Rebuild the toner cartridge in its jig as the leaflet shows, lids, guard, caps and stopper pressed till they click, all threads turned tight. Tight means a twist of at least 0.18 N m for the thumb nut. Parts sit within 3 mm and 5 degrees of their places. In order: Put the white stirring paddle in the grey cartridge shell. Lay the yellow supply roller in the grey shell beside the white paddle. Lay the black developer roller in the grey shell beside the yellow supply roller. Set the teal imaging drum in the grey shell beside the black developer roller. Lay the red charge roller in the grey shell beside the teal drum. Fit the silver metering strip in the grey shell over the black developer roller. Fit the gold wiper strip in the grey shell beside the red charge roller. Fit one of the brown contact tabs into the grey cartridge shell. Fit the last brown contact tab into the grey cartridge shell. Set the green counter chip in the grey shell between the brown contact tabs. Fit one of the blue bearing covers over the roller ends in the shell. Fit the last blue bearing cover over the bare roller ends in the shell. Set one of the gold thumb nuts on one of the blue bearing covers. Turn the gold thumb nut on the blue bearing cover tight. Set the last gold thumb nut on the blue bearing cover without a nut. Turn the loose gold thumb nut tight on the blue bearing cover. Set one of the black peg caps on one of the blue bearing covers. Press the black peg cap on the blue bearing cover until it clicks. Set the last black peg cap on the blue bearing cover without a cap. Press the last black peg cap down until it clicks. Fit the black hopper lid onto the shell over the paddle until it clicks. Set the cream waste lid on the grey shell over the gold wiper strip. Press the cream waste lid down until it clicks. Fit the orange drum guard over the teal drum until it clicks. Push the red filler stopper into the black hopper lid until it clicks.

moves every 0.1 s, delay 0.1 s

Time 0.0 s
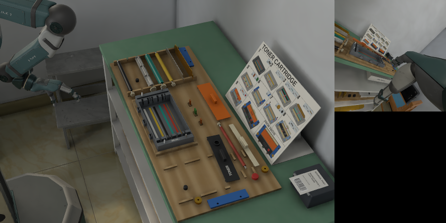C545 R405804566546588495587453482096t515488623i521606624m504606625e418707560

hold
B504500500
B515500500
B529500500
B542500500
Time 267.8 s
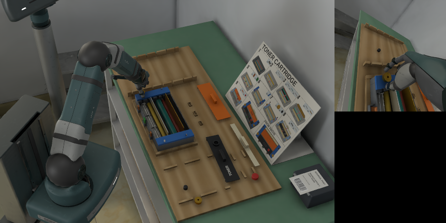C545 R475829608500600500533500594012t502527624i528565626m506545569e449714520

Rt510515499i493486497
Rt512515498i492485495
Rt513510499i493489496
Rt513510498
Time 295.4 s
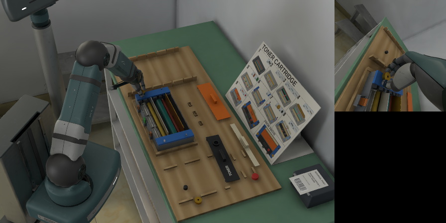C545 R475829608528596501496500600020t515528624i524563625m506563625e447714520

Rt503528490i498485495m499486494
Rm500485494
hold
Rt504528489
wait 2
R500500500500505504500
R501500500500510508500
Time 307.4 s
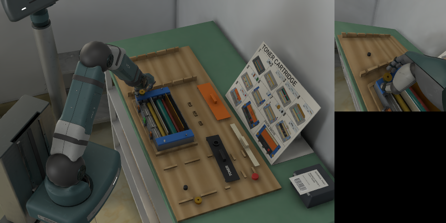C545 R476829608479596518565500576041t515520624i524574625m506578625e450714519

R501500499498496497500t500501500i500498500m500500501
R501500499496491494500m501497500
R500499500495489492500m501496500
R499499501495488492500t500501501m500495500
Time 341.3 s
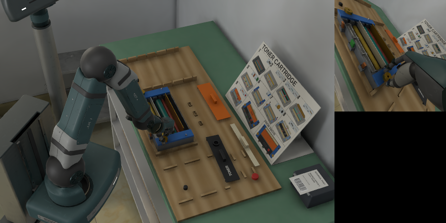C545 R500829540499600502571499570003t504534625i527560625m506545570e457696490

Rt514514495i494487494
Rt514515494i494486494
hold
Rt512518494i497485494
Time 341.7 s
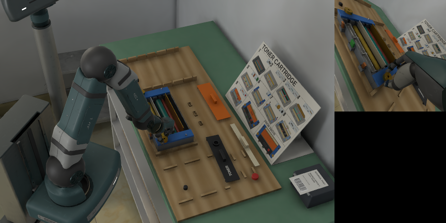C545 R500829540499600502571499570008t508530624i521563625m506545570e457696490

Rt504501500i496501500
Rt502498500i498503500m500500501
Rt501496500i499505500
Rt499497499i502503499
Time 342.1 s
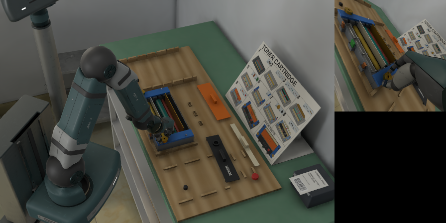C545 R500829540499600502571499571013t514528625i515567625m506545570e457696490

Rt493499499i507501499
Rt487503500i512497500
Rt486507500i513494500
Rt491508500i508492500
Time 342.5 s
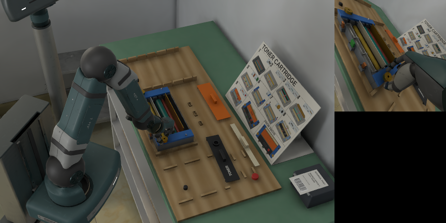C545 R500829540499600502571499570015t508526624i523568625m506545571e457697490

Rt501511499i501490499
Rt509514499i494486497
Rt512516497i492485495
Rt514510499i494489496
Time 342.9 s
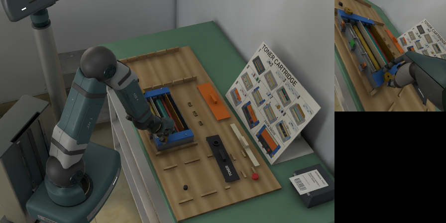C545 R500829540499600502571499570001t501535624i528558625m506545571e457697490

Rt514510498i494489496
Rt514511497i494489495
Rt514512496
Rt514514495i495487494
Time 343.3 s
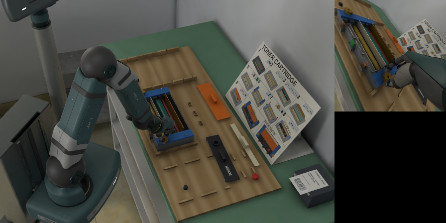C545 R500829540499600502571499570004t504533625i526560625m506545571e457696490

Rt514515495i495486494
Ri495486494
Rt512517494i496485494
hold
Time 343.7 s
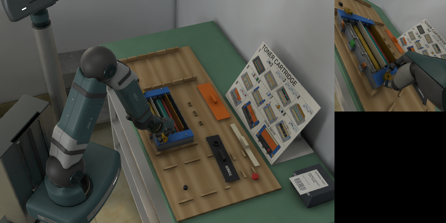C545 R500829541499600502571499570009t511530625i519564625m506545571e457697490

Rt503499499i497502500
Rt501496500i499505500
hold
Rt496498500i505502500
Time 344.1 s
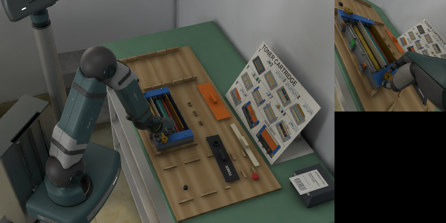C545 R500829540499600502571499571014t515527624i515567625m506545571e457697490

Rt489502500i510498500
Rt485506500i513495500
Rt487507500i511493500
Rt497509499i504492499
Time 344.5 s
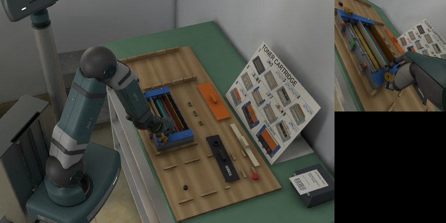C545 R500829540499600502571499570011t502529625i527565625m506545571e457697490

Rt507513498i496488497
Rt512516497i492484495
Rt514511499i493488496
Rt514510499
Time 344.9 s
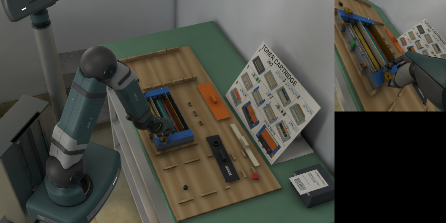C545 R500829540499600502571499570001t501535624i528559625m506545571e457697490

Rt514511498
Rt514512497i495488495
Rt514513496i494488495
Rt515514495i494487494
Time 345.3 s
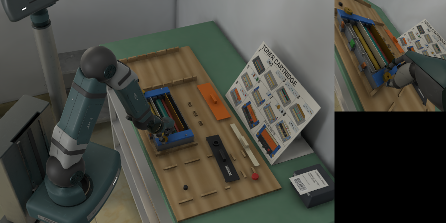C545 R500829540499600502571499570004t504533625i526560625m506545571e457696490

Ri494486494
Rt513517494
hold
Rt503501499i498501500
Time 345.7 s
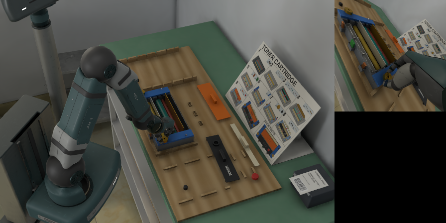C545 R500829541499600502571499571010t513529625i517564625m506545571e457697490

Rt501498499i498504500
Rt501496500i499505500
Rt498497500i503503500
Rt492500500i509500500
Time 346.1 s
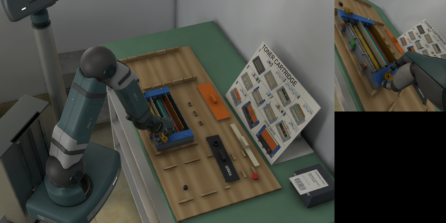C545 R500829540499600502571499570014t515527624i515568625m506545571e457697490

Rt487504500i513496500
Rt486507500i512493500
Rt492508499i506492499
Rt502512499i498489498
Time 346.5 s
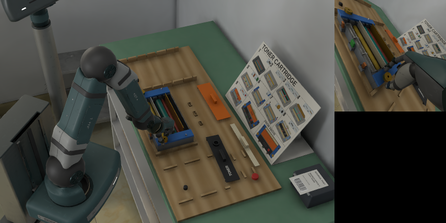C545 R500829540499600502571499570009t500530624i530564625m506545571e457697490

Rt510515498i493486496
Rt513515497i493485495
Rt514510499i494489496
Rt514510498
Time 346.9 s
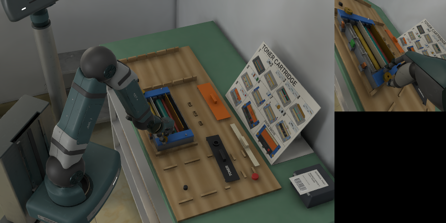C545 R500829540499600502571499570001t502535624i528559625m506545571e457696490

Rt514511497i494488495
Rt514513496i494488494
Rt514514495
Rt514515495i495486494
